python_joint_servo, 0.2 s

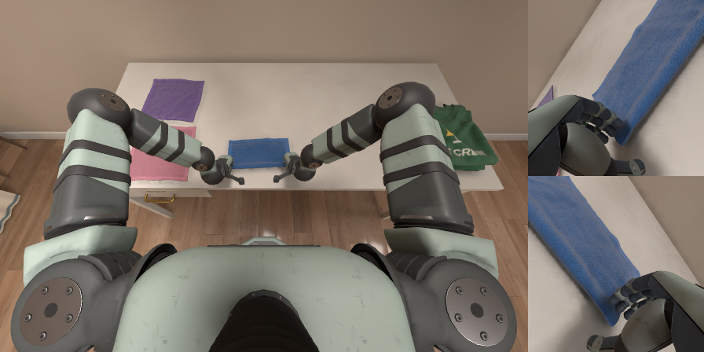R joints 97 11 31 106 24 44 -14, 464 -97 840, 0 1 -100, 99 13 0, 40, tips 13 13 104, 18 66 105, 3 66 105, -11 66 102. L joints 96 20 33 110 26 47 -16, 451 140 841, -1 1 -100, -100 6 1, 41, tips 13 -13 104, 18 -66 105, 3 -66 105, -10 -66 102. Torso joints 835. Base. Head 0 66. Camera 116 0 1545, 40 0 -91, 0 -100 0
right.servo_j([1.689, 0.193, 0.545, 1.855, 0.413, 0.760, -0.240])
right.gripper.move(0.040)
right.move_thumb(0.013, 0.013, 0.104)
right.move_index(0.018, 0.066, 0.105)
right.move_middle(0.003, 0.066, 0.105)
right.move_ring(-0.011, 0.066, 0.102)
left.servo_j([1.675, 0.340, 0.569, 1.927, 0.452, 0.819, -0.288])
left.gripper.move(0.041)
left.move_thumb(0.013, -0.013, 0.104)
left.move_index(0.018, -0.066, 0.105)
left.move_middle(0.003, -0.066, 0.105)
left.move_ring(-0.010, -0.066, 0.102)
torso.move(0.835)
base.move(0.000, 0.000, 0.000)
head.move(-0.001, 1.150)

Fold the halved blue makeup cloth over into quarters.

right.servo_j([1.756, 0.245, 0.481, 1.902, 0.258, 0.712, -0.427])
right.move_middle(0.004, 0.066, 0.105)
left.servo_j([1.760, 0.403, 0.470, 1.974, 0.227, 0.746, -0.564])
left.move_thumb(0.013, -0.014, 0.104)
